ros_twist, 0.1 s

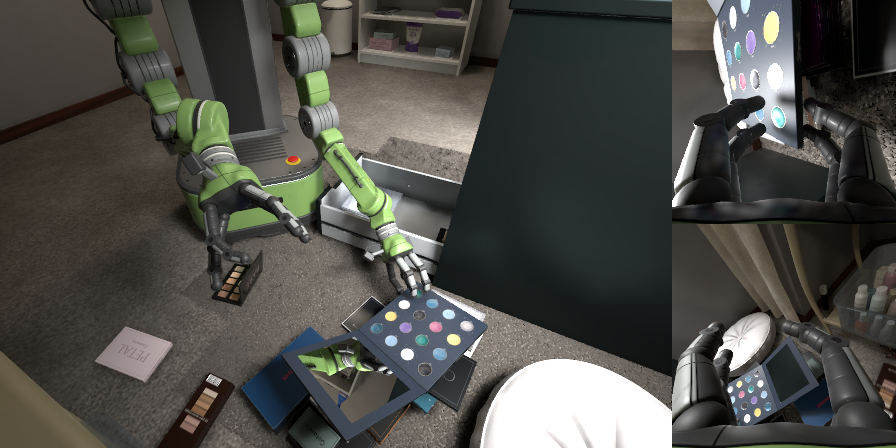R 708 -15 450, 91 16 -39, 0 -93 -37, 64, tips 18 -74 147, 18 6 146, -18 74 147, -18 -74 147. L 618 331 105, 85 12 -52, -51 -7 -86, 42, tips 18 29 146, 18 -29 147, -18 -30 147, -18 29 147. Camera 1030 16 783, -71 20 -67, 28 96 -2

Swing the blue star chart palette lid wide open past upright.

right_twist: {linear: {x: 0.000, y: 0.000, z: 0.000}, angular: {x: 0.00, y: 0.00, z: 0.00}}
right_gripper: {position: 0.063}
right_thumb: {thumb_x: 0.000, thumb_y: 0.000, thumb_z: 0.000}
right_index: {index_x: 0.000, index_y: 0.000, index_z: 0.000}
right_middle: {middle_x: 0.000, middle_y: 0.000, middle_z: 0.000}
right_ring: {ring_x: 0.000, ring_y: 0.000, ring_z: 0.000}
left_twist: {linear: {x: -0.118, y: -0.022, z: 0.005}, angular: {x: -0.01, y: 0.19, z: 0.00}}
left_gripper: {position: 0.042}
left_thumb: {thumb_x: 0.000, thumb_y: 0.000, thumb_z: 0.000}
left_index: {index_x: 0.000, index_y: 0.000, index_z: 0.000}
left_middle: {middle_x: 0.000, middle_y: 0.000, middle_z: 0.000}
left_ring: {ring_x: 0.000, ring_y: 0.000, ring_z: 0.000}
